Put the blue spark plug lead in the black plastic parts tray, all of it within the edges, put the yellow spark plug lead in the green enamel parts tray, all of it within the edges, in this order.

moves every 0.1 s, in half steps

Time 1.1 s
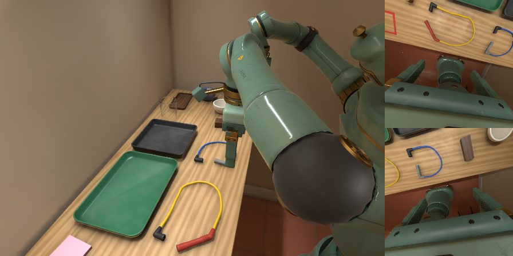C533 R550597456500600500527500596110e604562501 L524594369500600500528500596110e534547298

R502500499500500500491 L502498499
R496510500501500502500
R487526501502500506473
R475550502504502509500 L500500500
R465574503503502512478
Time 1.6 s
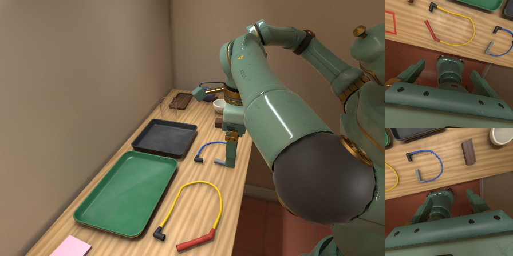C533 R546605456495600502528499596066e603566502 L524594369500600500528500596110e534547298

R458590504504502516500
R455596505505504517479
R454598504505504517500
R456596503505502517492
R462588502504502516500
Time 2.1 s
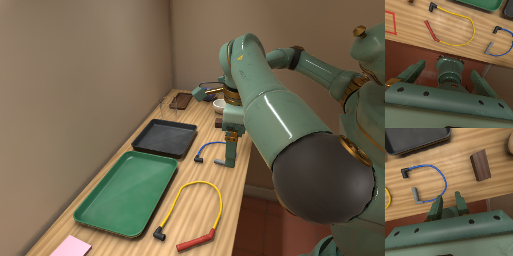C533 R534630457482598506530500595030e598581503 L524594369500600500528500596110e534547298

R471576503503502512500
R479568502503500507500
R484564502
R487556501
R491544499
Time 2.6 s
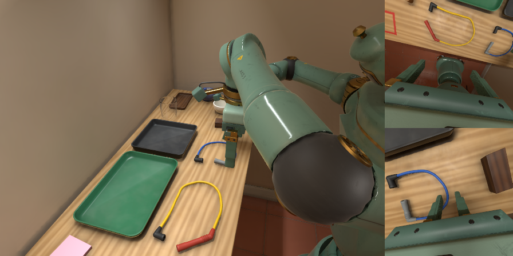C533 R529647458478597508531500595030e596592502 L524594369500600500528500596110e534547298

R496526500
R500510500
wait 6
R502498499
hold
hold
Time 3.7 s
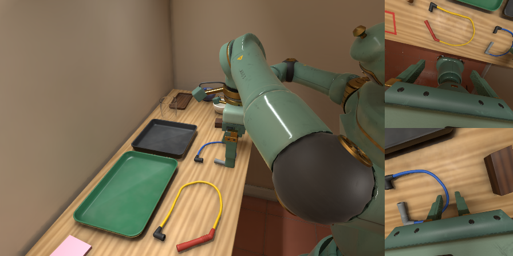C533 R529649457477597508531500595030e596593502 L524594369500600500528500596110e534547298

hold
R500502500
R496506502501496502500
R494508500501492502500
R494508500498492501500
R494508500498492501500
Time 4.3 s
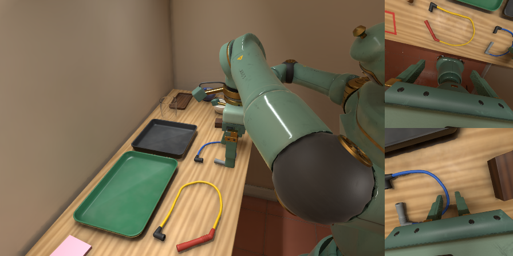C533 R527651458477597506526500597030e596595502 L524594369500600500528500596110e534547298

R496508502
R498510501
R500510500
R502510499
R502510499
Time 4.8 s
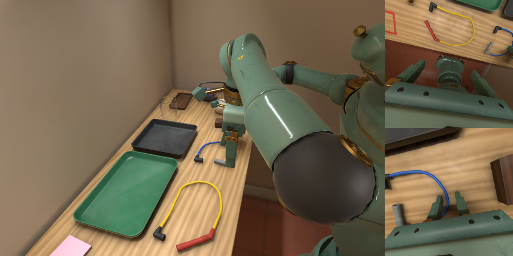C533 R527653458476597506525501597029e596596502 L524594369500600500528500596110e534547298

R502498499
hold
hold
hold
hold
R500500500
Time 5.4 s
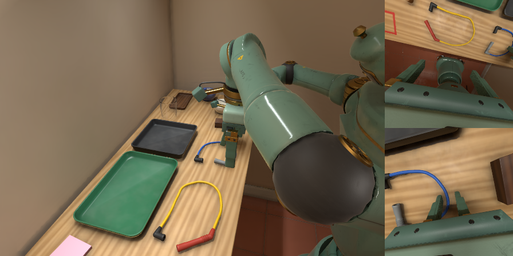C533 R527653458476597506525500597030e596596502 L524594369500600500528500596110e534547298

R500500500500500500470
R502498499
hold
hold
hold
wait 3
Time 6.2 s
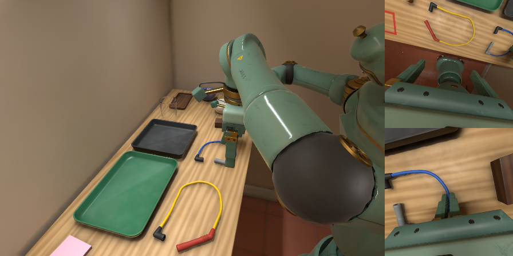C533 R527653458476597506525500597006e596596502 L524594369500600500528500596110e534547298

R499478498
R498454494500498500500
R497428486
R495408476
R491402461
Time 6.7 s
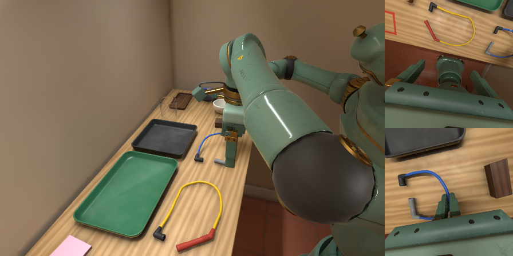C533 R526642456476597505524501597006e594589501 L524594369500600500528500596110e534547298

R486406445
R484420433
R483434427
R484454429
R483468431
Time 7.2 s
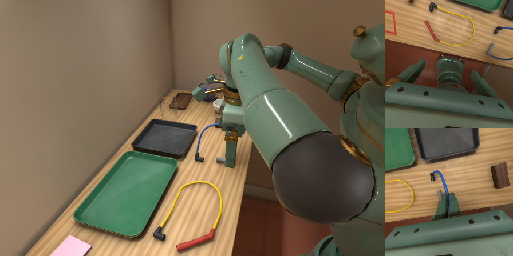C533 R522620438477597506524500597006e581575491 L524594369500600500528500596110e534547298

R483474436
R481470443
R478452461500502500500
R467436483
R443444508500502504500
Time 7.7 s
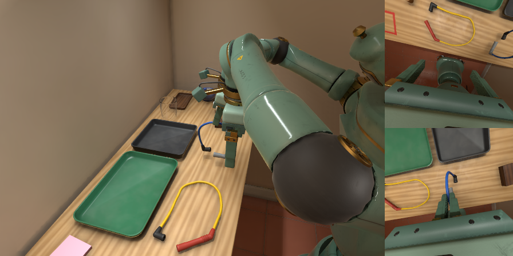C533 R517611427477597506525499597006e573566480 L524594369500600500528500596110e534547298

R417466525500502506500
R402488535501502508500
R395500538503502507500
R395504538504500509500
R396506536504500509500
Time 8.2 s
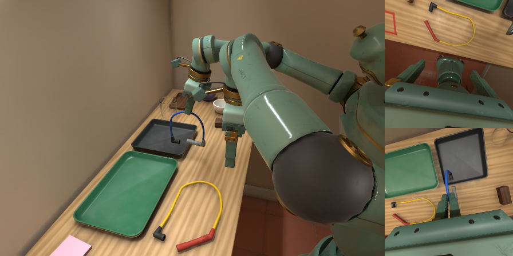C533 R491605435473596507526500597006e565570470 L524594369500600500528500596110e534547298

R406506534502502510500
R417504529
R431504526503500507500
R444504521
R457502515502500506500
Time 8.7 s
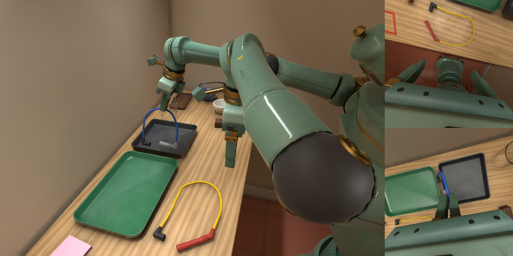C533 R470606442469595508526500596006e556573451 L524594369500600500528500596110e534547298

R472500511502502506500
R486500508
hold
hold
hold
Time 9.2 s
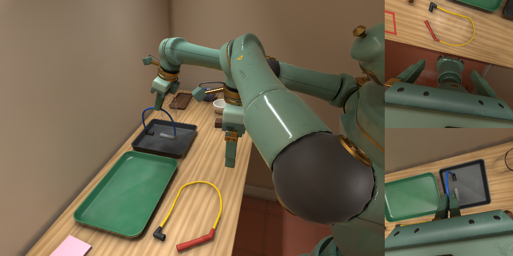C533 R466607443467594509527500596006e555572443 L524594369500600500528500596110e534547298

hold
hold
hold
hold
hold
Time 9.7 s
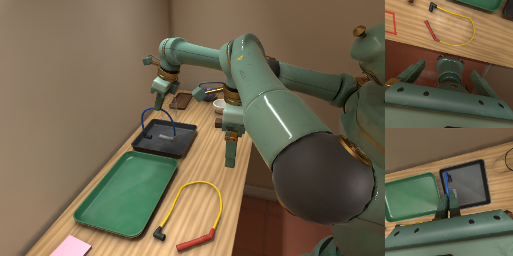C533 R466607443467594509527500596006e555573443 L524594369501600500528500596110e534547298

hold
hold
hold
hold
hold
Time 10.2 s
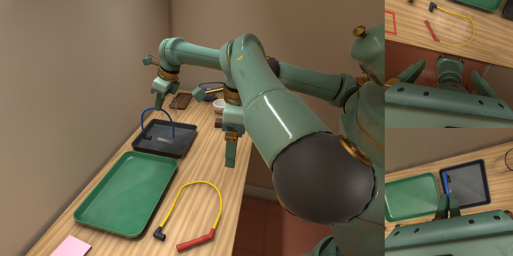C533 R466607443467594509527500596006e555573443 L524594369500600500528500596110e534547298

hold
hold
hold
hold
hold
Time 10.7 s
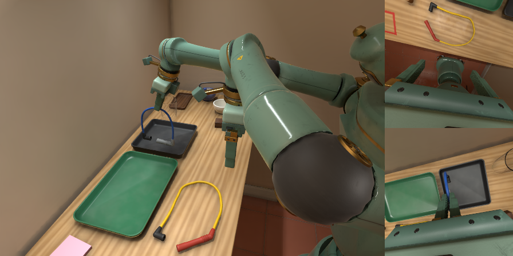C533 R466607443467594509527500596006e555573443 L524594369500600500528500596110e534547298

hold
hold
hold
hold
hold
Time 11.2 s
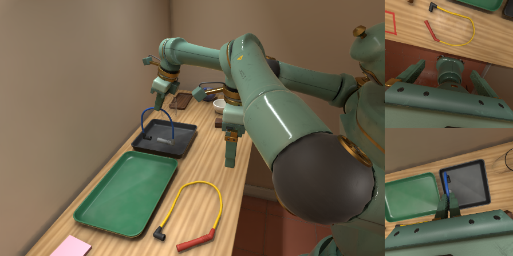C533 R466607443467594509527500596006e555573443 L524594369500600500528500596110e534547298

hold
hold
hold
hold
hold
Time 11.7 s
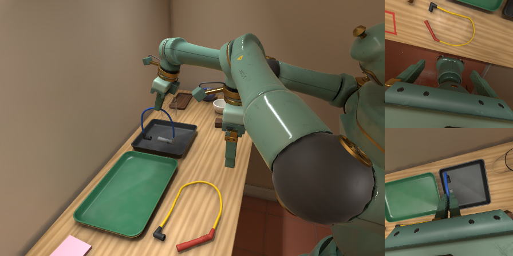C533 R466607443467594509527500596006e555573443 L524594369500600500528500596110e534547298

hold
hold
hold
hold
hold
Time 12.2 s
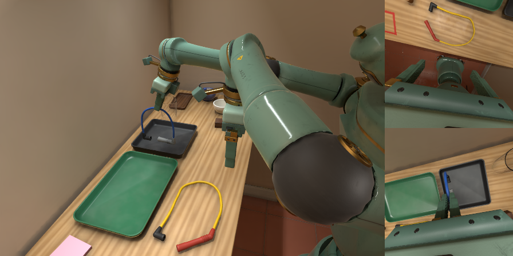C533 R466607443467594509527500596006e555573443 L524594369500600500528500596110e534547298

hold
hold
hold
hold
R500516500
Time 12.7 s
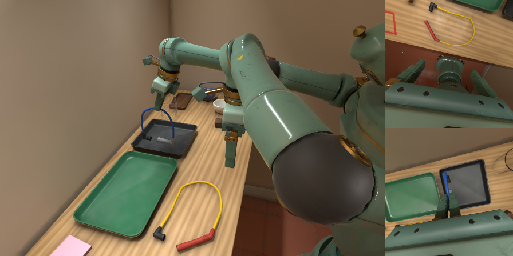C533 R466607443467594509527500596006e555573443 L524594369500600500528500596110e534547298

R499536503
R504546520501500497500
R511542543503500497500
R521534567506502493500
R526530586509502490500
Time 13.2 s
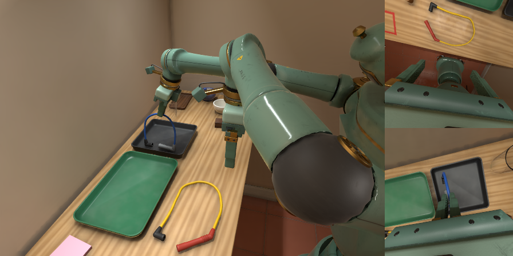C533 R468617452470595512528497596006e556579453 L524594369501600500528500596110e534547298

R528538590511502489500
R527550584511502489500
R526566574510502487500
R521574563511502489500
R516578545508502493500
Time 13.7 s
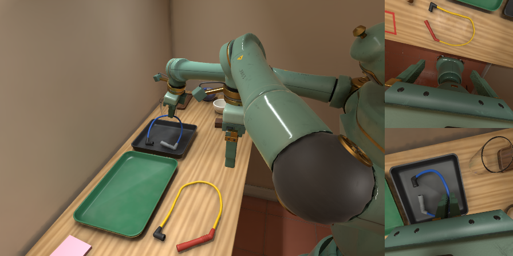C533 R474632472480596521528485595006e558586461 L524594369500600500528500596110e534547298

R510574530505502496500
R508566519
R505556507502500499500
R503542503
R503528501501500502511
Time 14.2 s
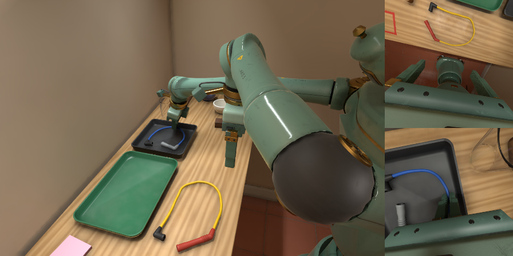C533 R476649477482596523529482594006e558595462 L524594369500600500528500596110e534547298

R502514499
R502504499500500500500
hold
hold
hold
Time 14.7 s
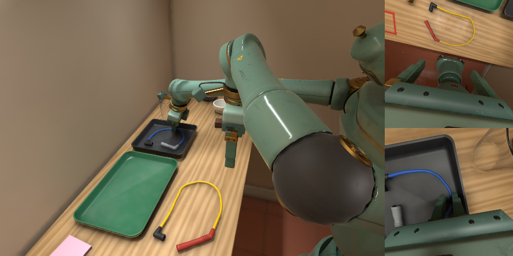C533 R476651477482595524529482594017e559596462 L524594369500600500528500596110e534547298

R505482496 L496514510502500504493
R508464493e506478521 L490530523503500507477
R511446489e511466526 L483552539503500512500
R516432485500500500509 L477566550505500517483
R528426484498500501500 L473576556506500519500
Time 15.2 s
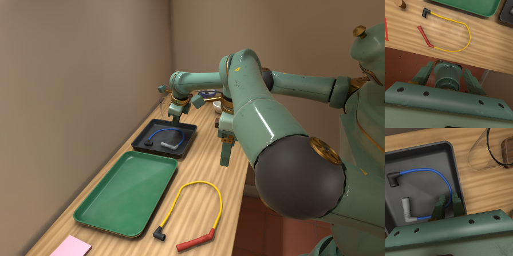C533 R478640475481595524529482594017e561590468 L520604377492600502527500596070e530552303

R542426485494500500530 L472580559506500521483
R561434490490500502500 L471582561506500521500
R574438492488498503521 L472582563506500521483
R582442495486498502500 L473584561506500521500
R583446497486498502515 L474580554506500521494
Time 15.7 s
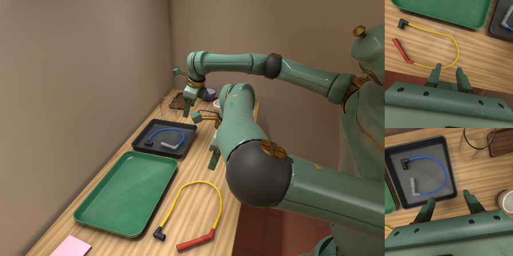C533 R494624472478596516528490595068e574582486 L513626393475597506527501596036e524564317

R576452497486498502500 L480574541507502517500
R568458496487500501507 L485564532505502511500e489552531
R550466495491500499500 L489560522502500506500
R535478497493500499500 L494558517
R518488497 L496550512
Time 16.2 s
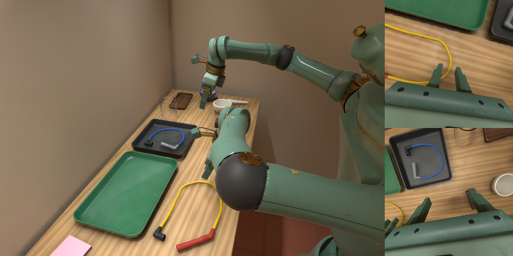C533 R509614471477597508528499596090e587578496 L509644401467594509527500596030e521576325

L497538508
L499520503
R500498500 L500506500
hold
hold
